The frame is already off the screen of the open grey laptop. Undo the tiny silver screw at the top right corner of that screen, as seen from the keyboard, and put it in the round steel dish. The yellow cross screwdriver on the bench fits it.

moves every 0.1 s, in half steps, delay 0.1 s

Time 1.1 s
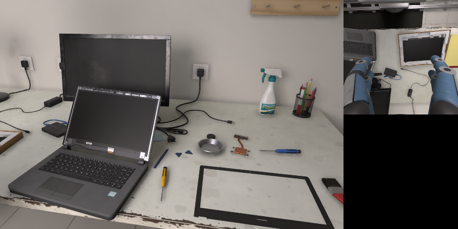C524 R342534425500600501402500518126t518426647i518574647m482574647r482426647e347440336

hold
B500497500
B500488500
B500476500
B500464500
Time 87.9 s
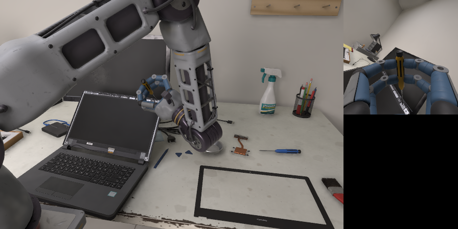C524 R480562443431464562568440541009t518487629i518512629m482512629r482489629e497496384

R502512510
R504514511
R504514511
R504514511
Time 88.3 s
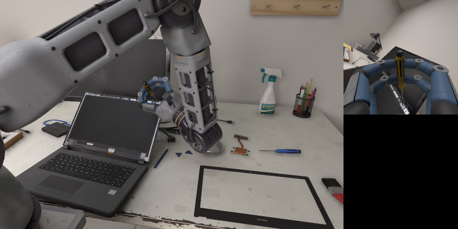C524 R481564445431464562568440541009t518487629i518512629m482512629r482489629e497498385

R502512510
R502508507
Rm500487493r500513492
hold
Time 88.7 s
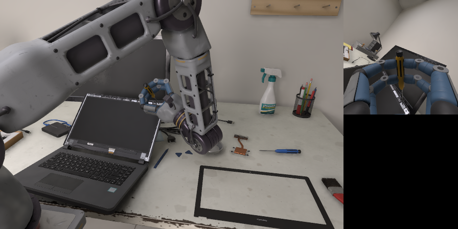C524 R481566446431464562568440541009t518487629i518512629m482512629r482489629e498501387

hold
R500496494
R499492489
R497486485
R494484485
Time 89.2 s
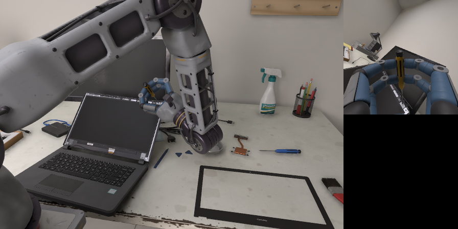C524 R481565445431464562568440541009t518487629i518512629m482512629r482489629e498499386

R494478482
R494478482
R497486487
R500498497
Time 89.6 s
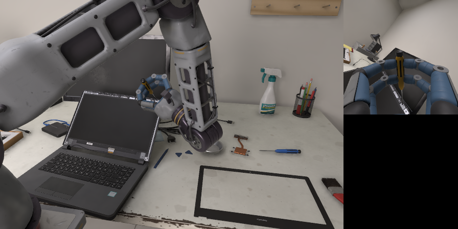C524 R480560441431464562568440541009t518487629i518512629m482512629r482489629e497495383

hold
hold
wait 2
R499498504
R499498507
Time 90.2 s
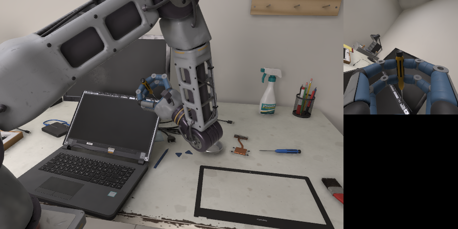C524 R480561441431464562568440541009t518487629i518512629m482512629r482489629e497495383

R500500506
R502504504
R502504504
R502504504
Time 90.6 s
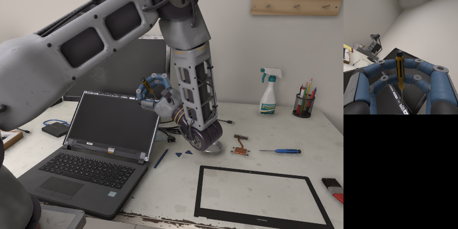C524 R480561442431464562568440541009t518487629i518512629m482512629r482489629e497495383

R502504504
R502506504
R502508507
R502512510
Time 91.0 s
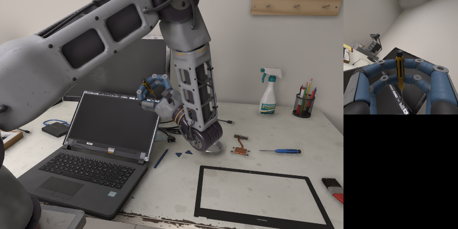C524 R480562443431464562568440541009t518487629i518512629m482512629r482488629e497496384

R504514511
R504514511
R504514511
R502512510
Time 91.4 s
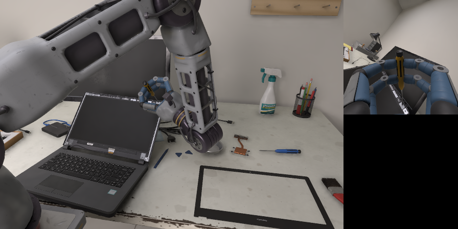C524 R481564445431464562568440541009t518487629i518512629m482512629r482489629e497499386

R502508507
hold
hold
R500502500498490490500
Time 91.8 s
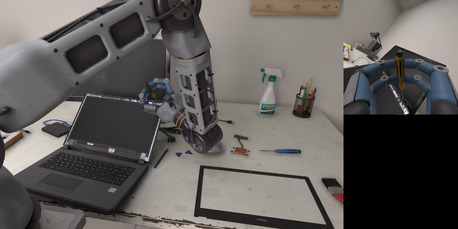C524 R482566446431464562568440541009t518487629i518512629m482512629r482489629e498500387

R502502501494480482500
R502500501490468471500
R502500501487460463500
R502500501486454457500
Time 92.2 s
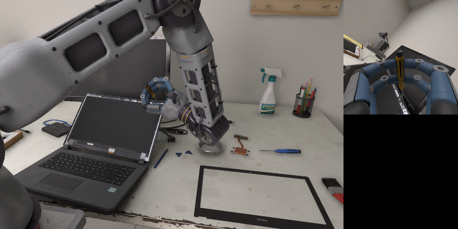C524 R481566446419475553555434552009t518487629i518512629m482512629r482489629e497498386

R502502501485454456500
R502502501485454456500
R502500501485454456500
R500502503485454456500
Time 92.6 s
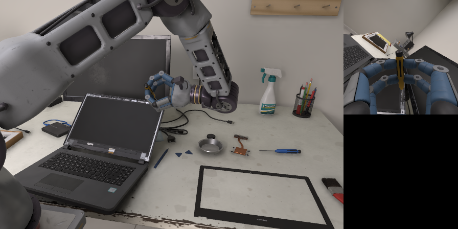C524 R481567445403507525513430570009t518487629i518512629m482512629r482489629e492494388

R502500501485454456500
R502500501485454456500
R502500501485452456500
R502502501485452456500
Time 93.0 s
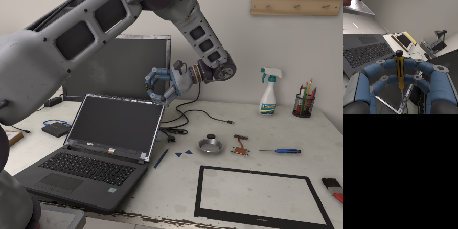C524 R482568444408538491468441574009t518487629i518512629m482512629r482489629e485491393

R502500501485454456500
R500500503485454456500
R500500503485454456500
R500500503485454456500
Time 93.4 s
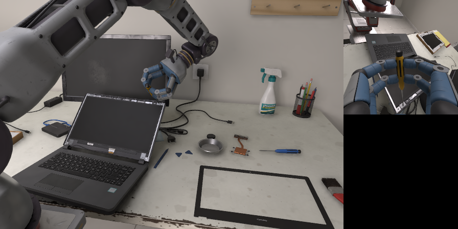C524 R483568443432561458430464561009t518486629i518512629m482512629r482489629e475490401

R502500501485454456500t500507495m500488494
R500500503485452456500
R500500503485452456500
R500500503485454456500
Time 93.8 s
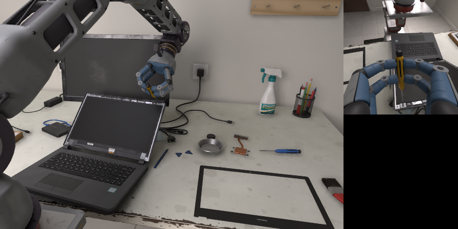C524 R484568443471571435407495536009t518487629i518512629m482512629r482489629e462487406

R500500500485454456500
R499500502485452456500
R500502503485452456500
R500502503483454455500
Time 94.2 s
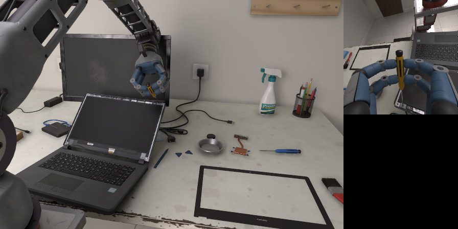C524 R485568443516565426404527503009t518487629i518512629m482512629r482488629e448484410

R499500502486454454500
R499500502485452456500
R499500502485452456500
R499502504485454456500
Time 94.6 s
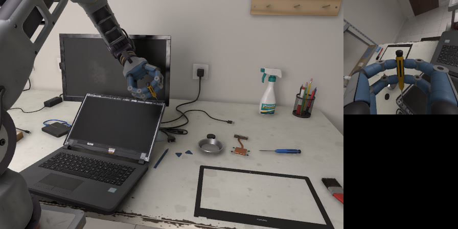C524 R486567443558545433422554469009t518487629i518512629m482512629r482489629e436482411

R499500502485454456500
R499502502485454456500
R499502502485454456500
R500502503485454456500
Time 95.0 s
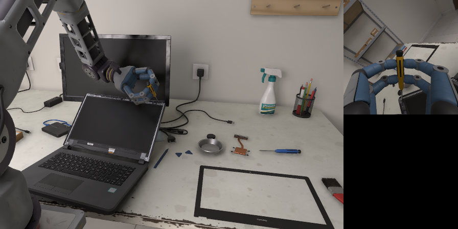C524 R487566444587516454457569442009t518487629i518512629m482512629r482488629e427483413

R499502502485452456500
R499502502485452456500
R499502502486454457500
R499504502488464464500
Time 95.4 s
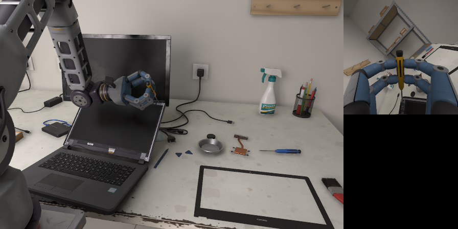C524 R487565445597483486501568427009t518487629i518512629m482512629r482488629e424489417

R499502502491474474500
R500502503494484485500t500507495m500489495
R502502501
hold
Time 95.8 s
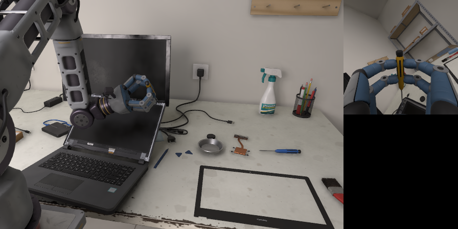C524 R486565446593465507528561426009t518487629i518512629m482512629r482488629e426495421

hold
hold
R498496496
R496490492
R496486489
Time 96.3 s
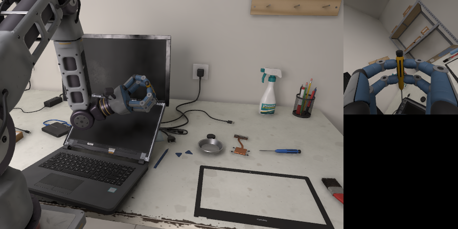C524 R486565445593464507529561426009t518487629i518512629m482512629r482488629e426495420

R497484487
R497484487
R496484489
R496486489
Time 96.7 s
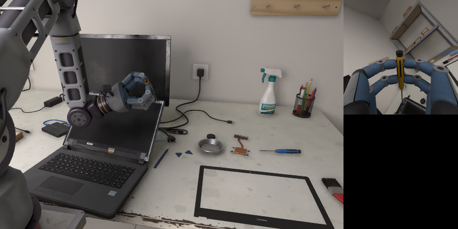C524 R485561443593464507529561426009t518487629i518512629m482512629r482488629e426491419

R498486490
R497486495
R496486499
R497490500
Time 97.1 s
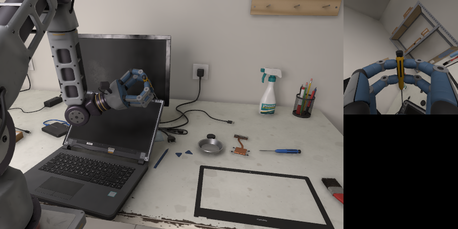C524 R485558441593464507529560426009t518487628i518512629m482512629r482488629e425488417

hold
hold
hold
R500506497505514512500
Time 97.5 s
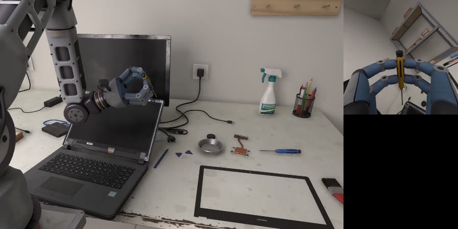C524 R484557441593464507529560426009t518487628i518512629m482512629r482488629e425487416

R502510494510530529500
R503506497515548544500
R504500498518562557500
R503500500521568565500
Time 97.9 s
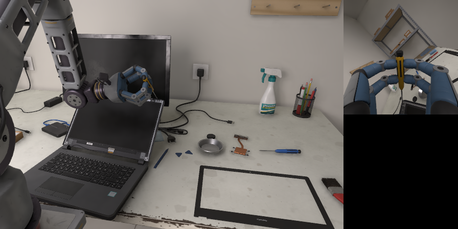C524 R485559439597487480495569428009t518487628i518512629m482512629r482489629e423483413

R501500498523568566500
R500500500523568563500
R501500498523568563500
R501502498521568565500
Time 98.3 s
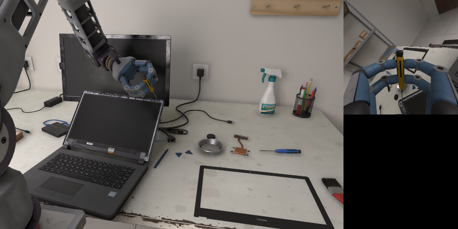C524 R484560438570535438433561458009t518487628i518512629m482512629r482489629e430476407

R503500497521568565500
R503502497520568564500
R503502497520568564500i500490495
R500504497521568565500
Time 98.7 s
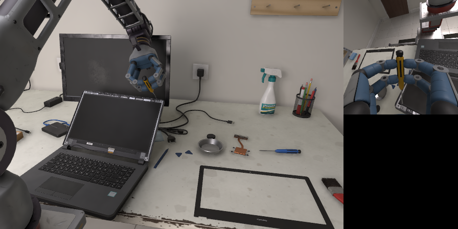C524 R483561438511567426403524507009t518487628i518512629m482512629r482489629e446477405

R501502496521570565500
R501502496518570565500
R500504494518568565500
R500502494520568566500
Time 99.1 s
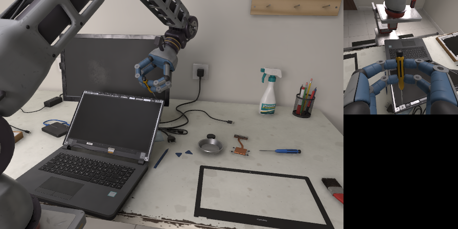C524 R481562438446566448419475553009t518487628i518512629m482512629r482489629e466481399

R500502494520570566500
R498504496518570565500
R495504496518570565500
R495504496520568566500
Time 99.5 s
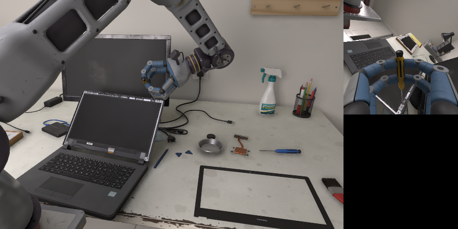C524 R480561439406535495473438574009t518487628i518512629m482512629r482489629e482484390

R497504495520568566500
R495504496520568566500
R497502497520566564500
R500502500516554553500
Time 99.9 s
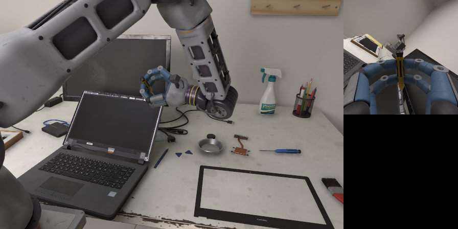C524 R479560440411486544540430559009t518487628i518512629m482512629r482489629e493488382

R500500500510540537500
R500502503506522521500
R499504504
R499504504
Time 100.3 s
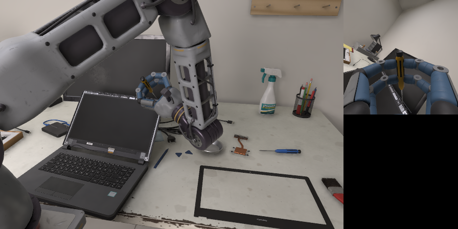C524 R480560441431464562568440541009t518487628i518512629m482512629r482489629e496494382

hold
hold
R500502500
R500504500
R502506501
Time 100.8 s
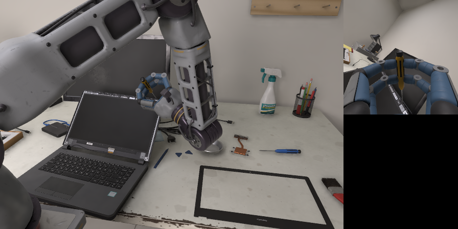C524 R480560442431464562568440541009t518487628i518512629m482512629r482489629e496494383

R502504504
R502504504
R502504504
R502506504
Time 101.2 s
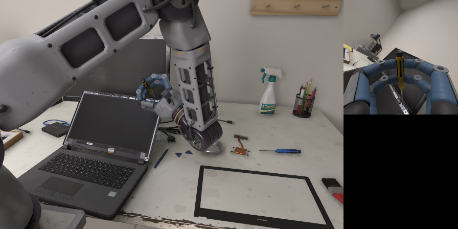C524 R480561442430464562568440541009t518487628i518512629m482512629r482489629e497495384

R500506506
R502508507
R504512511
R504514511
